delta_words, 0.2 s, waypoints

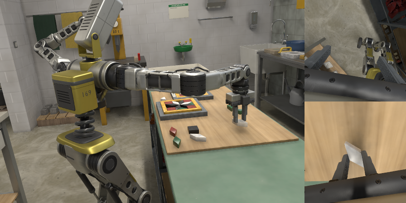R 346 442 1036, 1 100 0, 96 -1 28, 30. L -398 189 1569, 0 100 0, 77 0 -64, 110. Base. Camera 1368, -2 31 95, 100 8 0

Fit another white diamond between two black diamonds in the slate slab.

R left 9 up 15 away 12 cw 1 close 9 L right 0 B500500500
